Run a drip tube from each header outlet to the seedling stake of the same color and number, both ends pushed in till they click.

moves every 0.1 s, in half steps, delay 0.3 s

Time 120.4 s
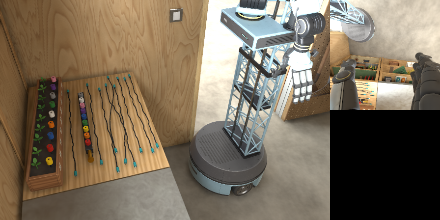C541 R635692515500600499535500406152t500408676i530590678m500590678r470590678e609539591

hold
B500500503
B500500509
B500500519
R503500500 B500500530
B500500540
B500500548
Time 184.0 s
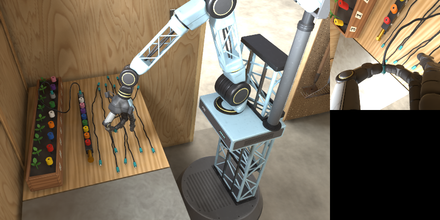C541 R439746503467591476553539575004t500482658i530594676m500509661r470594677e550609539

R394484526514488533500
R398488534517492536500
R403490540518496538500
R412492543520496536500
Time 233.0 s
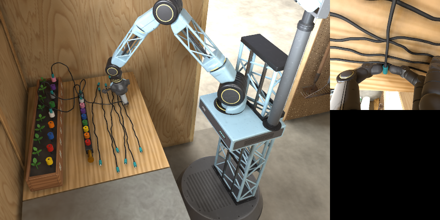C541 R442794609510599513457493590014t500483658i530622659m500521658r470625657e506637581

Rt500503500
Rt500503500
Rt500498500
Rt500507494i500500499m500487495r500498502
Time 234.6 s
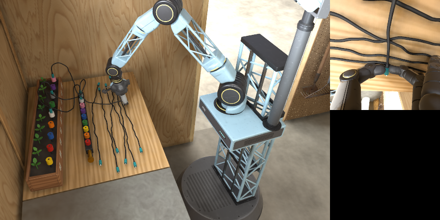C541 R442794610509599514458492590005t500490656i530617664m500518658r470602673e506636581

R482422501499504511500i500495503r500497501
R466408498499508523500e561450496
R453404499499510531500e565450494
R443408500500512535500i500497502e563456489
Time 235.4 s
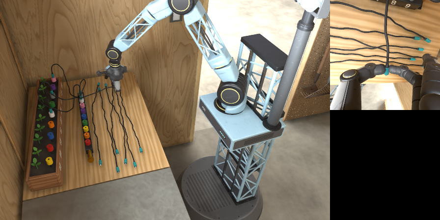C541 R430766609487598513468483593005t500490656i530605672m500518658r470595676e522623578

R432452497498512540500i500500499
R436470496498512540500i500497501
R444486495497510541500
R449494492497510541500i500494503
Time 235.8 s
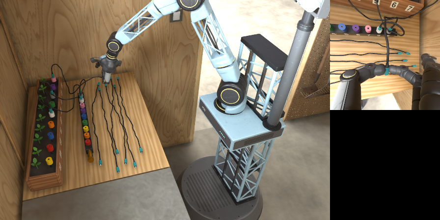C541 R413750609459590514483477596005t500490656i530603673m500518658r470595676e531618575

R464502490497510541500
R475504485498510542500
R489504483498510542500i500497501
R500502479497510541500
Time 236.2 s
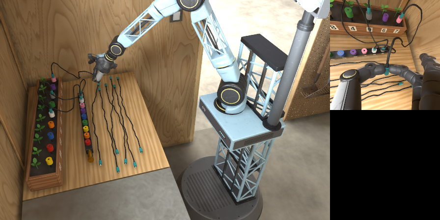C541 R402747607436575516497477597005t500490656i530597675m500518658r470595676e530618574

R508506476495512539500e481508482
R511512471495512539500e470516482
R506520465495512539500e451528488
R496530466495512539500
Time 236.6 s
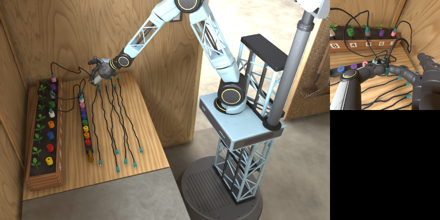C541 R401747603419555520511481597005t500490656i530594676m500518658r470595676e528619571

R473544462493510536500
R455556457493508534500
R447562459492504529500
R448566466493502525500
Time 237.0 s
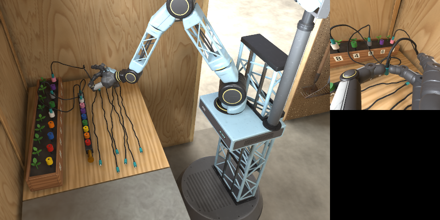C541 R399752596409532525523490597005t500490656i530594676m500518658r470595676e515627569

R459560478495502518500
R469550487
R483532496498500504500
R490520501
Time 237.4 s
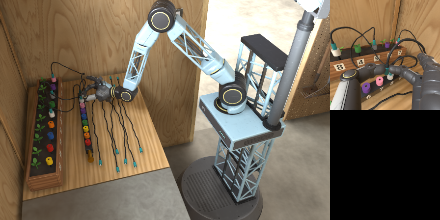C541 R389764589405517527527499596005t500490656i530594676m500518658r470595676e496644570

R494510503
R497504500
hold
R501500499
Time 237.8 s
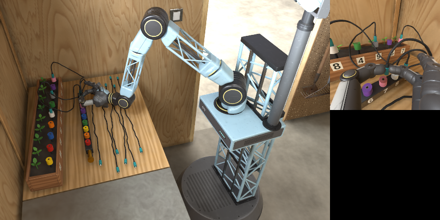C541 R386769589405516527527500596005t500490656i530594676m500518658r470595676e491649570

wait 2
R497506497
R496512496500500497500
R495516491
R496516493500500497500
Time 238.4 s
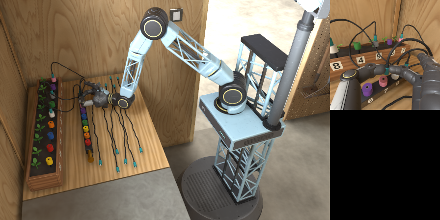C541 R386769588405516527527500596005t500490656i530594676m500518658r470595676e491650570

R497516494
R499514499
R500512500
R500512500
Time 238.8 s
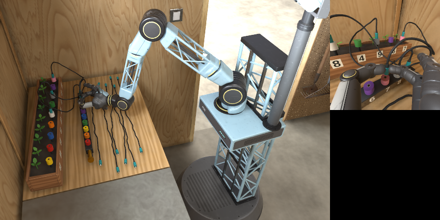C541 R385772587405517527527500596005t500490656i530594676m500518658r470595676e490651570

R499512501
R499512501
R500512500
R500512500
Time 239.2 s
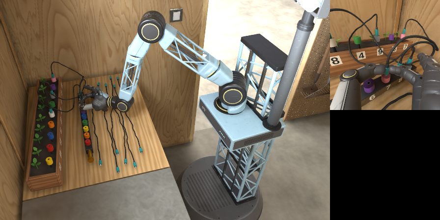C541 R385775587405517527527500596005t500490656i530594676m500518658r470595676e488654570

hold
hold
R500502500
R500494500
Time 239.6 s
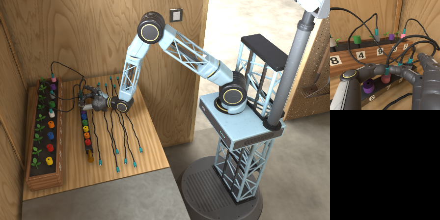C541 R385775587405517527527500596005t500490656i530594676m500518658r470595676e488654570

R500490500
R500490500
R500496500
R500504500
R500508500
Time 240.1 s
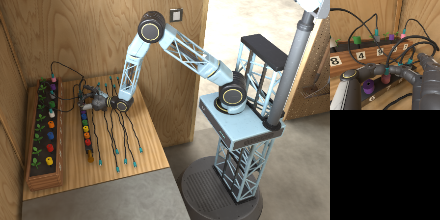C541 R385774587405518527527500596005t500490656i530594676m500518658r470595676e489653570

R500510500
R500512500
R500516500
hold
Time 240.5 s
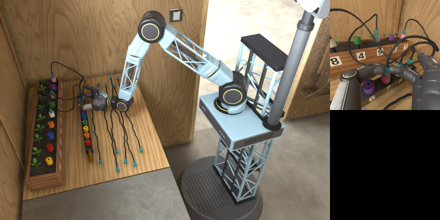C541 R384775587405518527527500596005t500490656i530594676m500518658r470595676e488654570

hold
hold
R500518500
R500524500
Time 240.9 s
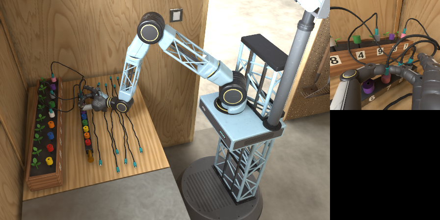C541 R384776587405517527527500596005t500490656i530594676m500518658r470595676e487654570

R503532500
R503540500
R500538500
R503528500
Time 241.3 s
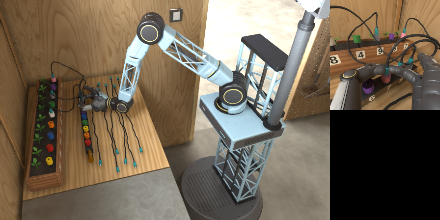C541 R384777587405517527527500596005t500490656i530594676m500518658r470595676e487656570

R501516501
R500504500
R500498500
R500494500
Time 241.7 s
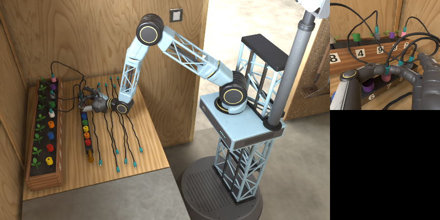C541 R384778587405517527527499596005t500490656i530594676m500518658r470595676e486656570

hold
hold
hold
Rt500512492m500480489
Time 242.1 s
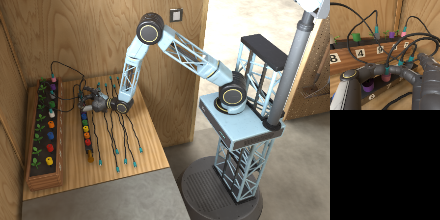C541 R384778587405518527527500596005t500490656i530594676m500518658r470595676e487655570

Rt500499500m500499500
hold
R500496500m500499500
Rt500500499m500500499
Rt500499500
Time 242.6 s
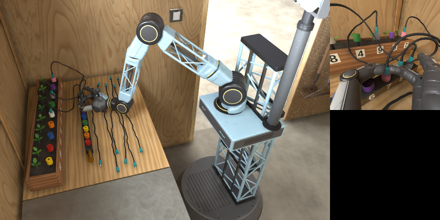C541 R384777587405518527527500596007t500488657i530594676m500519659r470595676e487655570

Rt500495500i500502499m500504500r500502499
Rt500486501i500515492m500508501r500515492
Rt500485501i500517491m500509501r500520489
Rt500491501i500516490m500504501r500520488
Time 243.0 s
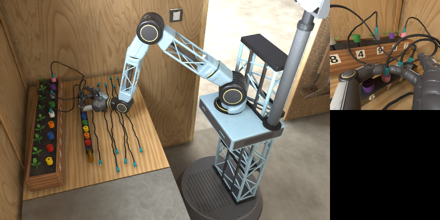C541 R384777587405517527527500596011t500486657i530595676m500521659r470595676e487655570

Rt500497500i500515489m500499500r500515489
Ri500513490m500497500r500510492
R507500499t500496500m500502500
R519500494t500492501i500505496m500507501r500504497
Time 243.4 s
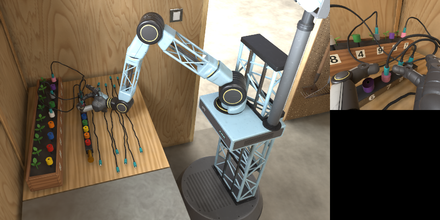C541 R384777587405518527527500596030t500474658i530615665m500527660r470618663e487655570

R532488490499500496500t500489502m500510504
R540468488496500487500t500488506m500511508
R543448488494500478500t500488511m500511513
R539440489494500473500t500489514m500511514e589404500
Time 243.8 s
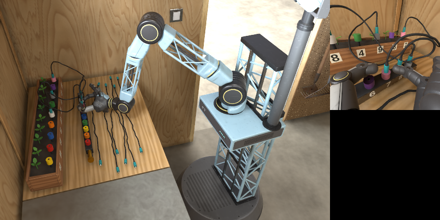C541 R387777586405518526527500596038t500470658i530624658m500531660r470624657e488654570

R533436492493500469500m500506509e598404497
R531434493492500467500m500501503e604408486
R532432490489500467500e606416476
R532432490490500466500
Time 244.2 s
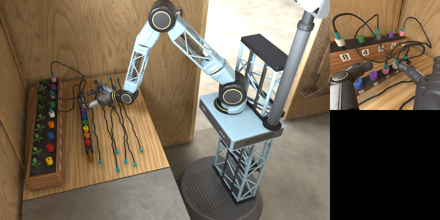C541 R396765584410536526527499596070t500454672i530624657m500547677r470625657e505634569

R529436493490500466500
R524450497487500465500t500499500
R516468499483502467500t500499500
R503488497477502469500
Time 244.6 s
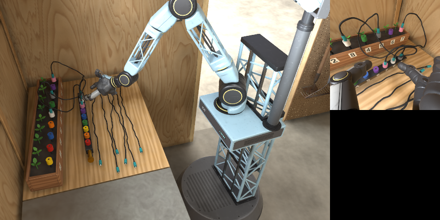C541 R402753582420555523527499596070t500452675i530624657m500546677r470625657e521622565

R499504493473502473500
R505516493468506477500
R517518489467508479500
R532512476468510477500t500501500
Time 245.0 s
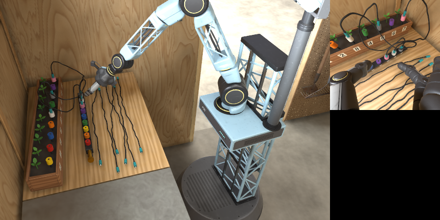C541 R405749581436576513529508595071t500452674i530624657m500546677r470625657e532616557

R546504464470510479500
R553500454474512480500
R556500454478514482500t500502497m500498497
R555504450482514484500t500505492m500495492
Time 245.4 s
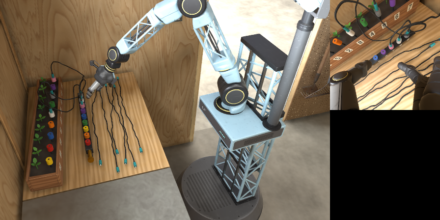C541 R412752576448586498538525589070t500452675i530624657m500546677r470625657e532616556

R556512446485514481500t500508488m500492488
R566518439485518478500t500510486m500491487
R573520428486522475500t500510490m500491491
R577522421486524472500m500491495
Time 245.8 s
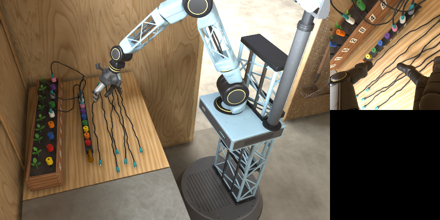C541 R424753565459591490551532580058t500458668i530624657m500539669r470625657e537613551

R576522420486524472500t500504498m500490499
R576524420489522473500t500502500m500495500
R576524420490522471500t500503501m500495500
R574524418491522473500t500505502m500496500
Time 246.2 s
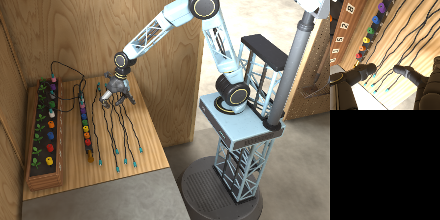C541 R440757549473595486569529567036t500468657i530624657m500528660r470625657e541612544

R573526420493524471500t500506501m500496500
R574526418496524471500
R572526418497526470500t500504500
R567530422500526470500t500500499m500496498
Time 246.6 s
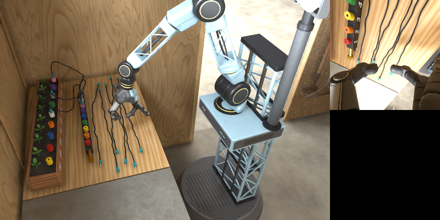C541 R456762533489598483584518552026t500472658i530624657m500522660r470625657e544612537

R563536432500524473500t500506497i500495504m500487494r500497503
R545544451501516480500t500501500i500501500m500501500r500500499
R527546470501510486500t500501501r500501499
R510538488m500507503r500502498e472520472
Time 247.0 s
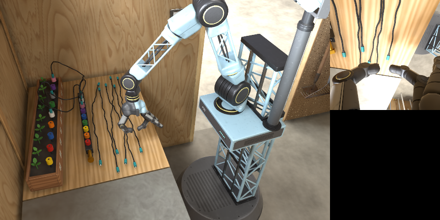C541 R471769516506598483594501535017t500476657i530623658m500517658r470624658e544614528

R504526496
R503512500
hold
hold
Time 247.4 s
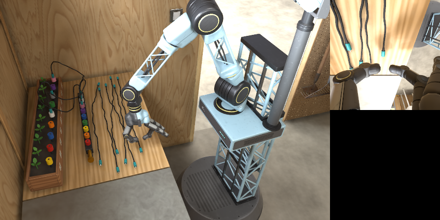C541 R474776512511598483595494530020t500477658i530624657m500521660r470625657e539618522

hold
R497520500
R494544500
R493564501
R494568503
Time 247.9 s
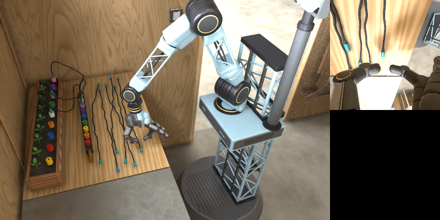C541 R475777512511598483595495531021t500477658i530624657m500521660r470625657e537618522

R496558501499502501500
R497542500
R500526500
R501516501500500500500
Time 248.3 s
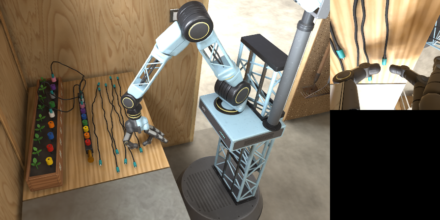C541 R473790513511598483595494531021t500477658i530624657m500521660r470625657e526625519

R501510501
Rt500504501m500497500
Rt500505501m500495500
hold
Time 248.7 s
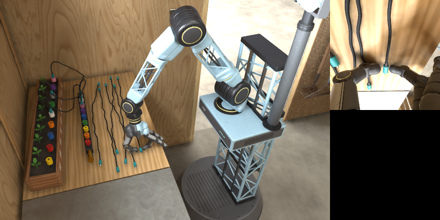C541 R473795512511598482595495530020t500478657i530624657m500521660r470625657e524627518

Rt500499501m500495500
Rm500495500
Rm500495500
Rm500496500
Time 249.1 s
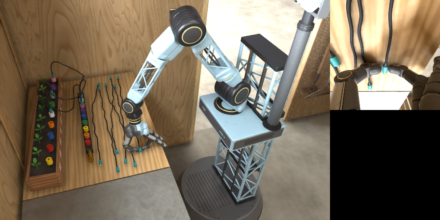C541 R472795512510598482595496530014t500480657i530624657m500517660r470625657e524627519

Rm500499500
Rt500510497i500497503m500486492r500496503
Rt500519491i500493506m500473481r500493506
Rt500525485i500493506m500466471r500492506
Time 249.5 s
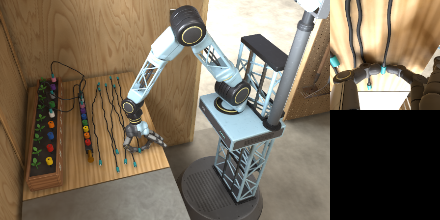C541 R473795513510598482595496530010t500478656i530624657m500512660r470625657e524627519

Rt500525485i500492506m500466472r500492506
Ri500492506r500492506
Rt500525485r500492505
Ri500492506m500465471r500492505
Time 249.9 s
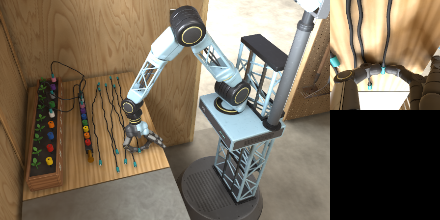C541 R473795513510598482595496530005t500481656i530620661m500509658r470617663e524627518

Rr500492505
Rr500492505
R503504500t500525484i500492506m500464470r500492504
R503496500r500491504
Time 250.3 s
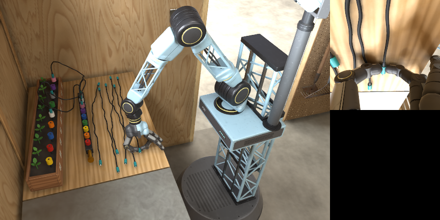C541 R473795513511598483595495530005t500482656i530618662m500510659r470608669e524627518

R501480499
R501460499t500525484i500492505r500496502
R507434499497496500500t500524485i500492505m500464471r500497502
R516410499496492501500t500521487i500492505m500468476r500495503
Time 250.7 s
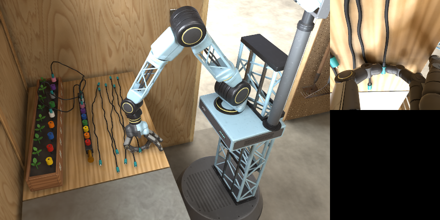C541 R473794513511598483595494530005t500482657i530615665m500510659r470597675e525626518

R527396500494490503500t500518489i500492505m500472480r500492503
R535394500493488504500t500516491i500492505m500474483r500495502
R541396503491486502500t500519489i500493503m500471479r500500499
R544396506491484502500t500521487i500497501m500468476r500504499
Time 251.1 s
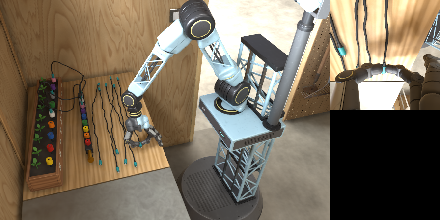C541 R475779512511598481594496534004t500483657i530604672m500510660r470592677e539616525

R546396509493482504500t500523485i500499500m500465472
R548396511494480505500t500525483i500497501m500462468r500503499
R545396513496480504500
R539396516497480506500r500501499
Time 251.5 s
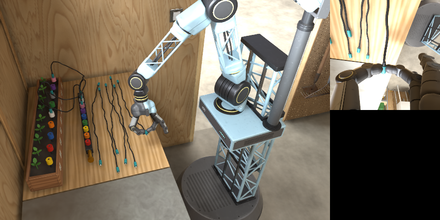C541 R484757513510597476590501543004t500483658i530597675m500510660r470592677e561606540

R530394521500480508500
R519394526502480511500
R498400534506480516500
R471412543510482520500
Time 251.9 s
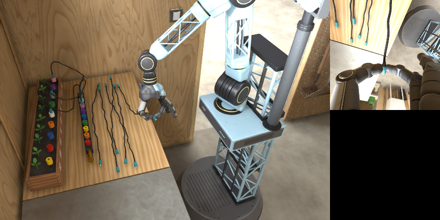C541 R492737515508596475584507554004t500483658i530594676m500510660r470593677e578603553

R443434550513484523500
R418464553514486525500
R406490554516490523500
R400504554515492522500
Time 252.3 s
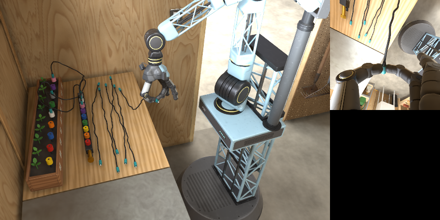C541 R490715524498598480573515566004t500483658i530594676m500510660r470594676e595603568

R400512554515492522500
R400518551515492522500
R400522551515494522500
R400522551516494521500
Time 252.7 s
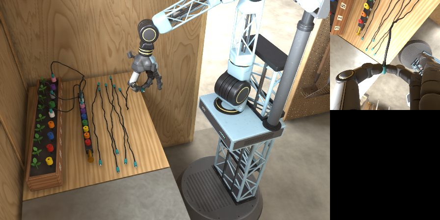C541 R471712536484598489565519574004t500483658i530594676m500510660r470594676e587602561

R400522551515492519500
R399522549513492520500
R397520548513494520500
R399520549513494520500
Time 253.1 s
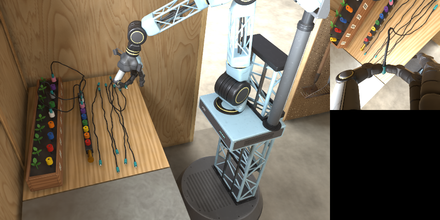C541 R453716545473596497559520578004t500483658i530594676m500510660r470594676e578603555

R399520549515494522500
R400522551515494522500
R401522552515494522500
R400524554515494522500
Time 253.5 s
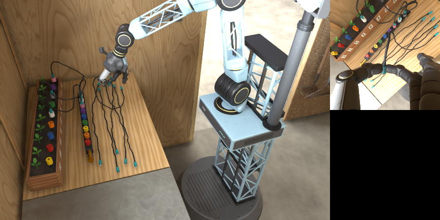C541 R429720557459591504551519584004t500483658i530594676m500510660r470594676e559606546

R403526556514494525500
R404526558516494526500
R408528560517494528500
R408530560518494529500
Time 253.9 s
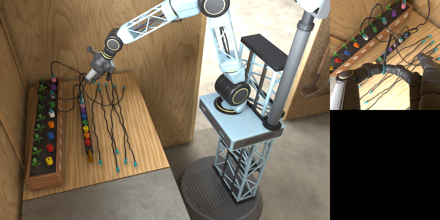C541 R411724566448585510545517588004t500483658i530594676m500510660r470594676e547610543

R414532560518494529500
R420528557517492531500
R422526555517492531500
R421526556517492533500e431542561
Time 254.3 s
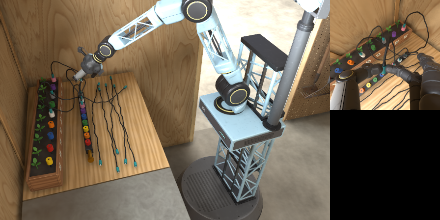C541 R389729580432571517537513592004t500483658i530594676m500510660r470594676e529618547

R417528554517490536500e425550560
R418526553515490538500
R421528553514488539500
R425532552514488539500
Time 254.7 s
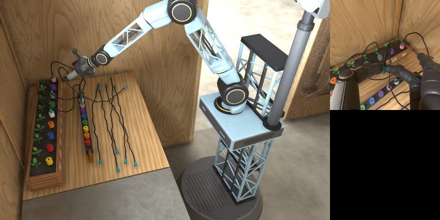C541 R372734591417553520529509595004t500483658i530594676m500510660r470594676e515626559

R430540551514486536500
R436546542513488532500
R446552536510488529500
R461550522508492520500e444578527
